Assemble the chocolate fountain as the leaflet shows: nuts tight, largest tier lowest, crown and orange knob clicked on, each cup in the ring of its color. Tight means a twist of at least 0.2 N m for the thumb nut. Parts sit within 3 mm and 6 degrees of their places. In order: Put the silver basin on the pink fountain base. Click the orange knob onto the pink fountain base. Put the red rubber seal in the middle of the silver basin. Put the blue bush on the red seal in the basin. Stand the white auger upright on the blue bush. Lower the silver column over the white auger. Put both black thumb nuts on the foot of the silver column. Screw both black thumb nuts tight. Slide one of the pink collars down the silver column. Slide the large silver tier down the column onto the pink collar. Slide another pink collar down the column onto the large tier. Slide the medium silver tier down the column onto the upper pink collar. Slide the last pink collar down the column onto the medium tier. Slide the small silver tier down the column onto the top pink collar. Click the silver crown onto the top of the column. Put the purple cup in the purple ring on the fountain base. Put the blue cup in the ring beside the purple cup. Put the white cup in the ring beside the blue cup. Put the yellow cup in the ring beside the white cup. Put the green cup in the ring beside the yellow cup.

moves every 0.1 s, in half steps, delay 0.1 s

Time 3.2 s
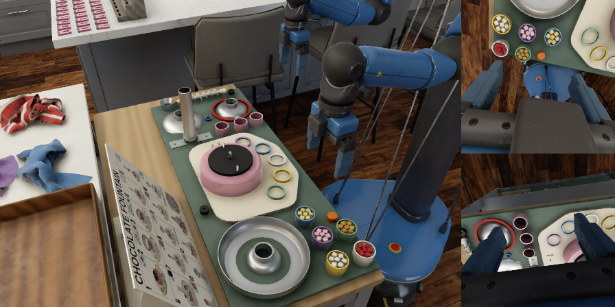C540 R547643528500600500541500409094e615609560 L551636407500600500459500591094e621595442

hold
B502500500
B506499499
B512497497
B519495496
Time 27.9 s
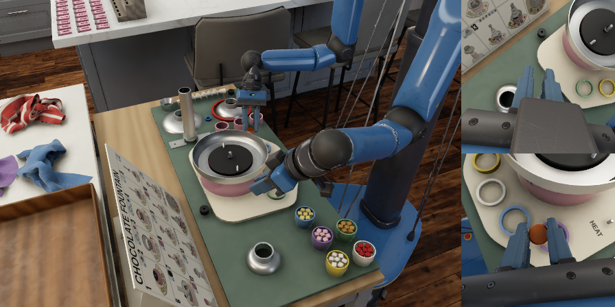C540 R505687502494574434400491500026e583642557 L512655405442574533548500587016e603636436

R382516506504522489500
R412510505503518493500
R445506504501512496500
R473502503
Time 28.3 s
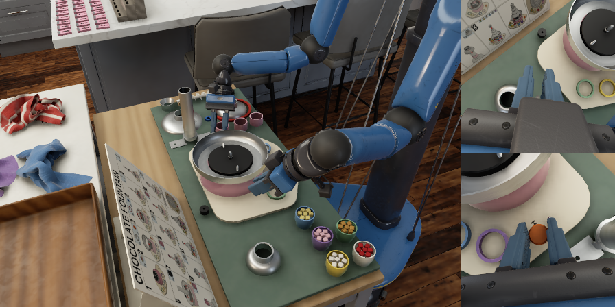C540 R484690503491576436401499513026e568639555 L511655405442575533548500587016e603636436

R493500502500502500500
hold
R500500500
hold
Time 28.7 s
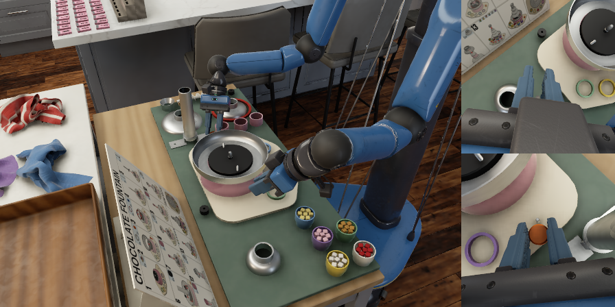C540 R481691503490577436401500516026e565639554 L512655405442574533549500587016e603636436

R500500496
R500500489
R498500478
R496502473
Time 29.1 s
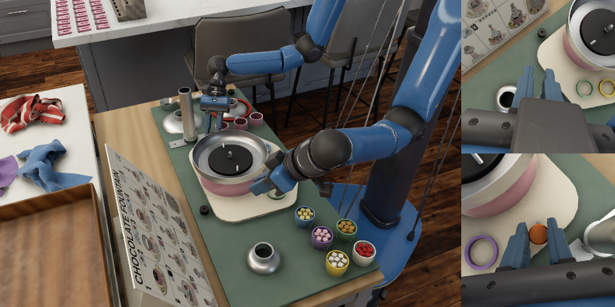C540 R480691501490577436401500516026e565638554 L512655406442575533549500587016e603636436

R496502477
R498502482
R501506492
R501512498
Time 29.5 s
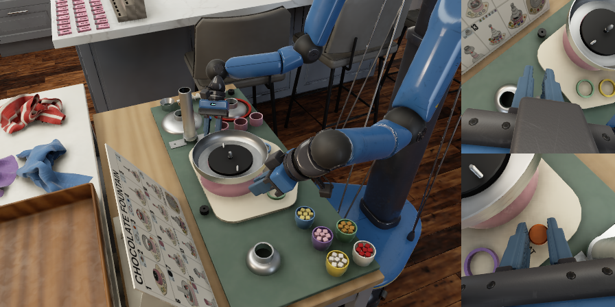C540 R480692497490577437401500515026e563638552 L512655405442575533549500587016e603636436

R500516500
R500516500
R500514500
R500508500
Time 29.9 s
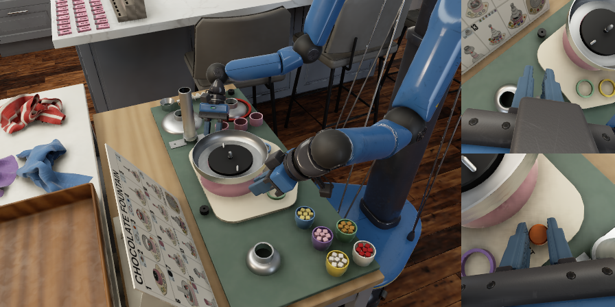C540 R480696496490577436401500515026e562638552 L512655405442575533549500587016e603636436

R500504500
hold
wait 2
R500508500
R500514500
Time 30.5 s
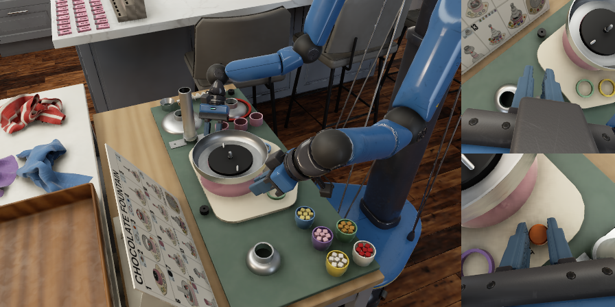C540 R480696496490576436401500515026e562638552 L512655405442574533549500587016e603636436

R498520499
R498524499
hold
hold
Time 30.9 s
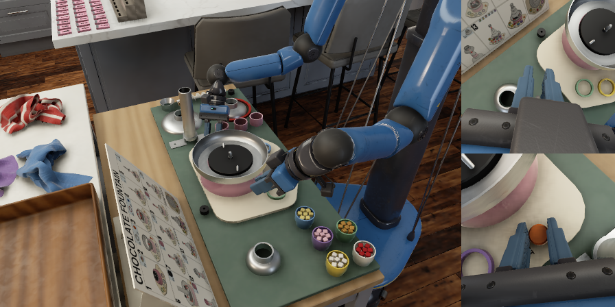C540 R480696497490576435401499515026e562637552 L512654406441574532549500587016e603636436

hold
R497520501
R496516500
R494508500
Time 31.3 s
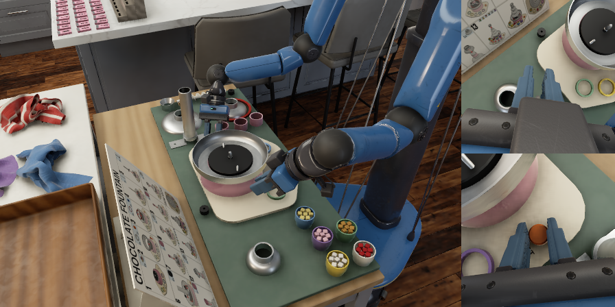C540 R480696497490576435401500515026e562637552 L512655405442574533548500587016e603636436

R492500499
R492496499
R490492498
hold
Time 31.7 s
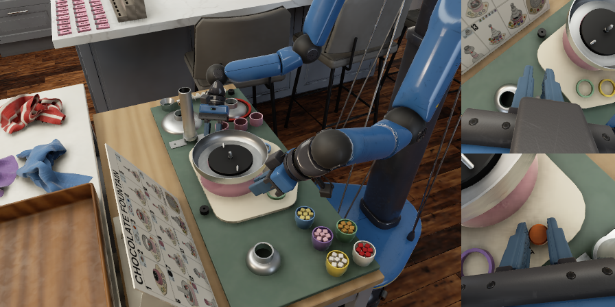C540 R480696497491577436401500515026e562638552 L512655405442574533549500587016e603636436

hold
R494494500
R498498499499502502511
R500498500
hold
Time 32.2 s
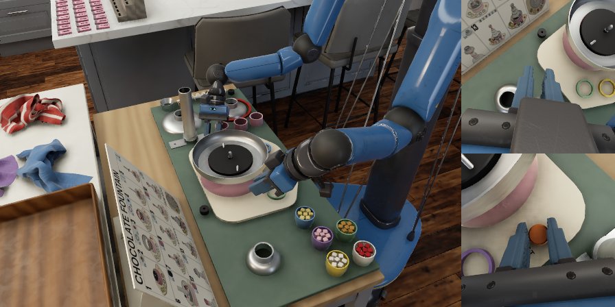C540 R480696497490577437401500516029e562638552 L512655405442574533549500587016e603636436

hold
R500498500 L497502501500500500525
R500486500 L486512509
R500472506500498500500 L471526519
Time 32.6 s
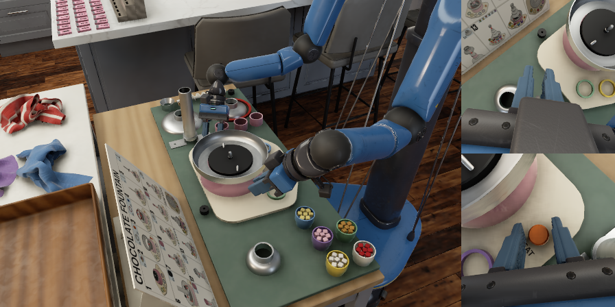C540 R480695496490577437401500516037e562638552 L511655406442574533549500587019e603636436

R500464528509494499500 L447548533
R500462556520490497500 L426564548
R496478593532484495500 L414574555
R495496624543478495483 L412580556
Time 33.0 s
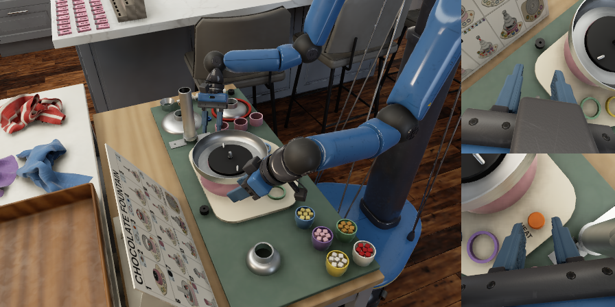C540 R480688509495585447400499508037e561637553 L495669416442575533549499587041e597634439

R495504640548476497500 L412578556
R496504642551476501500 L418572552
R495502640551476502500 L440552539
R496502632546478503500 L463532524
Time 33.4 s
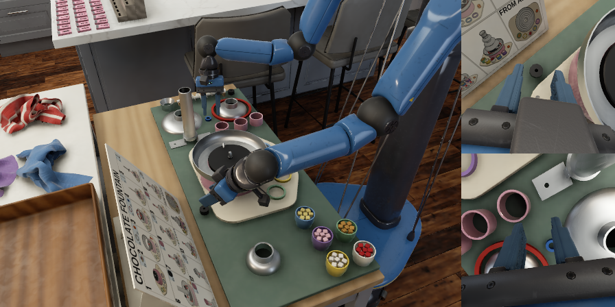C540 R478688539501598481401500490022e557636556 L478685427442575533549499587041e585629439

R498502600535482503500 L483514511
R499500564525488503500
R498500532514494503500 L500498500
R500500511 L500500500
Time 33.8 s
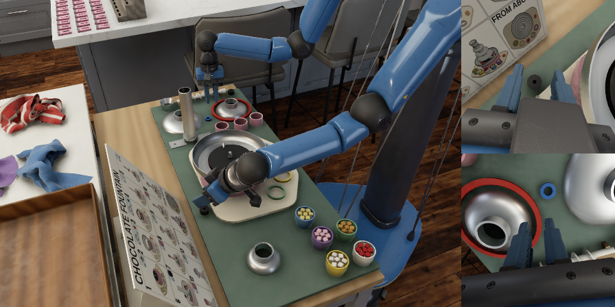C540 R478689554500600499402500481020e557636557 L476687428442575533549500587041e583628439

hold
hold
hold
R500500500
R498506499
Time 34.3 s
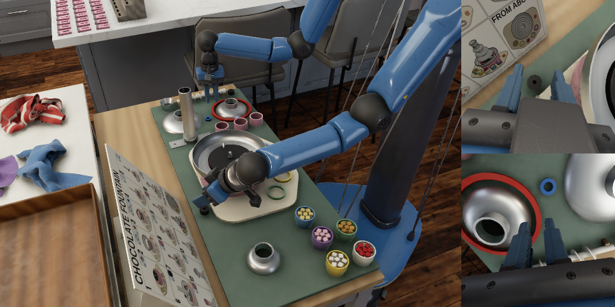C540 R478689555500600500402500480020e558636557 L476687428442575533549500587041e583628439

R496518499
R494530498
R494542500
R497542501
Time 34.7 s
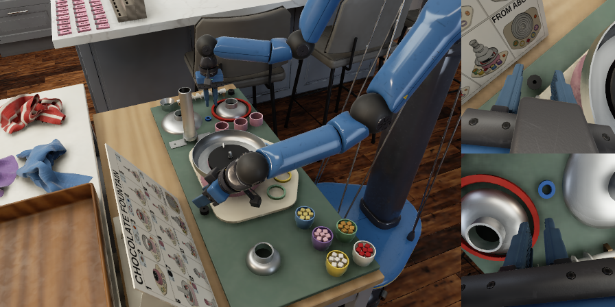C540 R477694554500600500402500481020e557636557 L476687428442574533549500587041e583628439

R502530501
R508516501
R510506502
R510502502
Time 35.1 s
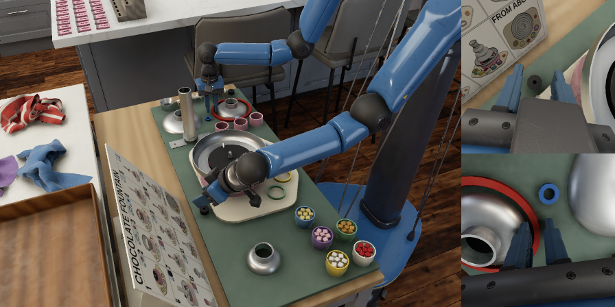C540 R477700554500600500402500480020e557636557 L476687428442575533549500587041e583628439

R506504500
R502506501
R498510499
R498512499
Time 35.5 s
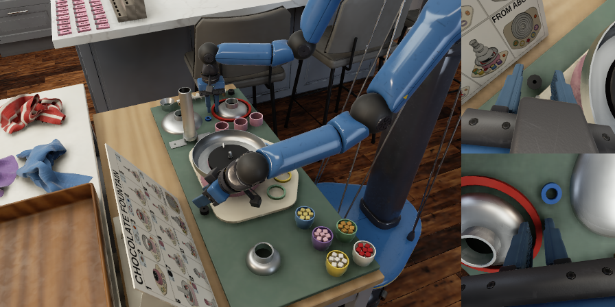C540 R478700554500600500402500481020e557636557 L476687428442574533549500587041e583628439

R498510499
R500506500500500500480
hold
hold
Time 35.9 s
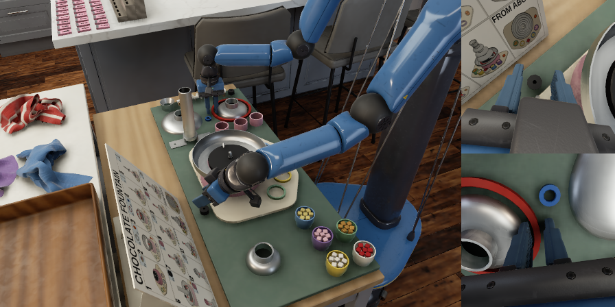C540 R477701554500600500402500481020e557636557 L476687428442574533549500587041e583628439

hold
R500500500500500500500
hold
R500494500
R500484500
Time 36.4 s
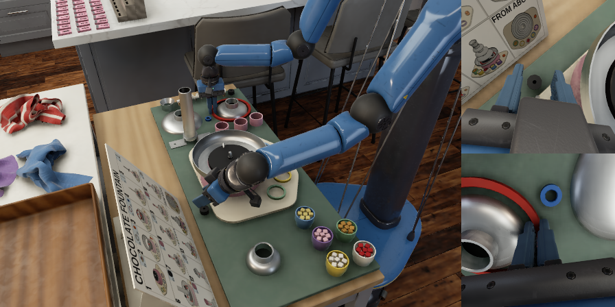C540 R478702554500600500402500481007e557636557 L476687428442574533549500587041e583628439

R500468496
R499452485
R500440461499500504500
R501434432498500506500
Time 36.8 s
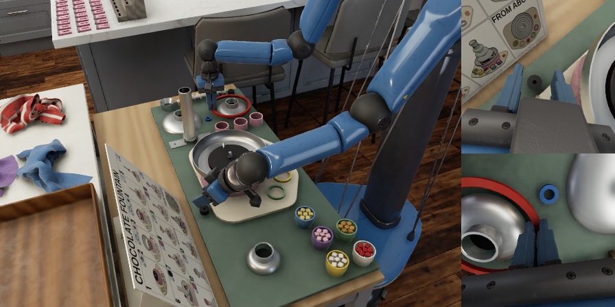C540 R477693552499600500402499481007e558636556 L476687428442575533549500587041e583628439

R503434409497500507500
R501434397496500509500
R501436391495500509500
R501434391495500509500
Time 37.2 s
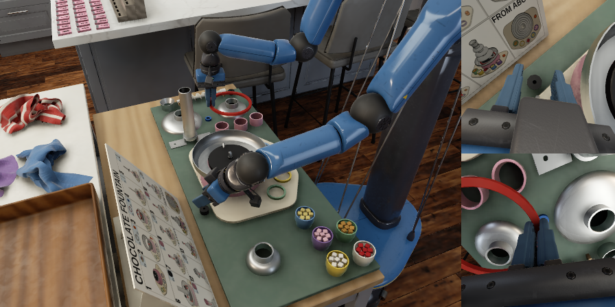C540 R478681535493600498402493481007e558636552 L476687428442575533549500587041e583628439

R501440391495500507500
R500452389
R502470385
R501492380501500496500
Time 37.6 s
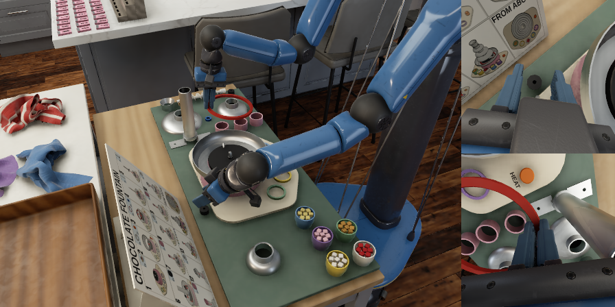C540 R478668510488599495403488481007e554634543 L476687428442575532549500587041e583628439

R500510378503498493500
R500516378502498490500
R499518380502500490500
R500518384504500491500
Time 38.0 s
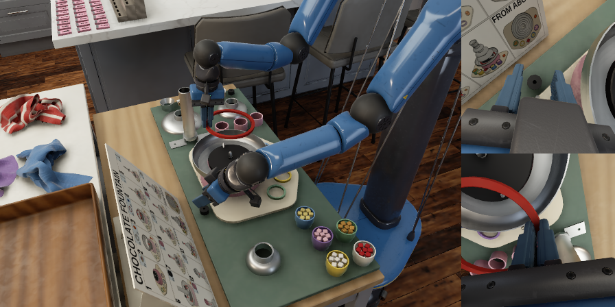C540 R478669483494600498402493480007e546626529 L476687428442575532548500587041e583628439

R500514406503500493500
R499508435500500496500
R500504466499500497500
R500502489
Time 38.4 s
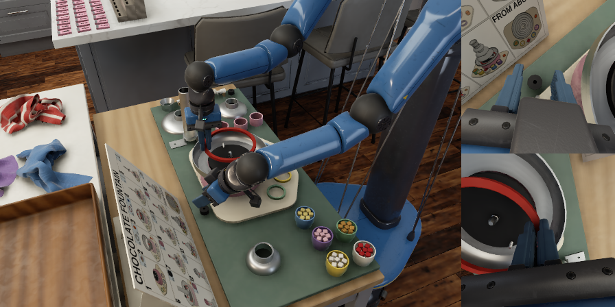C540 R478672461500600500402500480007e538612514 L476687428442575533548500587041e583628439

hold
hold
hold
R500506500499500502500
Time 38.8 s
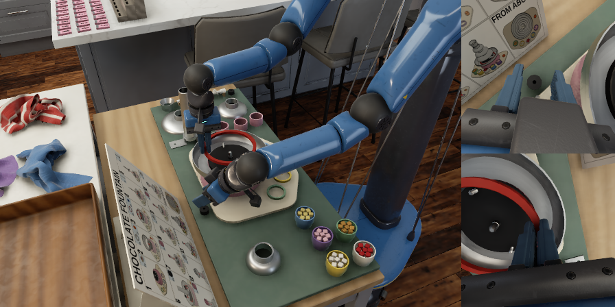C540 R478672461500600500402500480007e538612514 L476687428442575533549500587041e583628439

R501514498499500504500
R501526498498500506500
R500534500498500506500
R500534500
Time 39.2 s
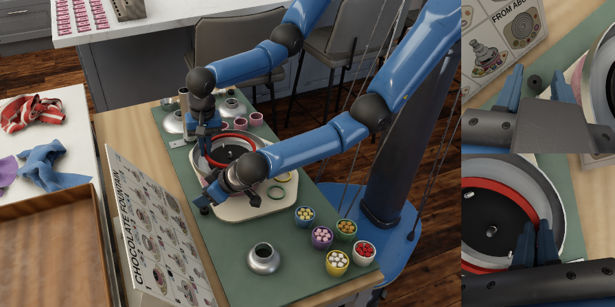C540 R478676461497600499402497481007e539613514 L476687428442574533549500587041e583628439

R500528500
R500518500
R500510500
hold
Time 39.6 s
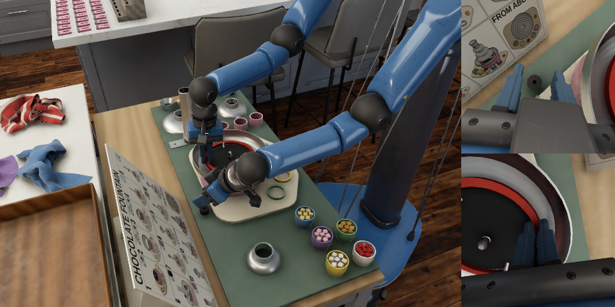C540 R478682461497600499402497480007e539613514 L476687428442574533549500587041e583628439

R500502500
hold
hold
R500500500499500502511
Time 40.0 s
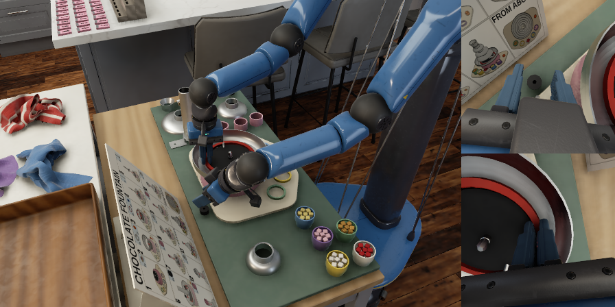C540 R478683461496600499402496480007e539614514 L476687428442574533549500587041e583628439

hold
hold
hold
hold
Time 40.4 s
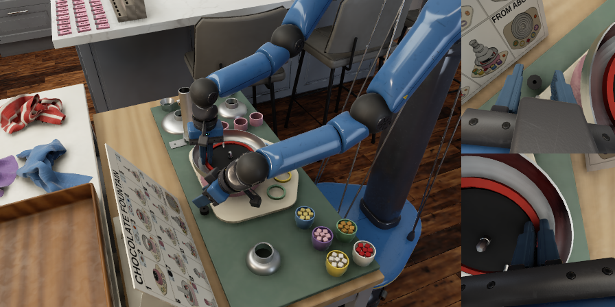C540 R478683461496600498402495480018e540614515 L476687428442574533549500587041e583628439

hold
R500498500
R500486500
R501472503
R503458514501494498500
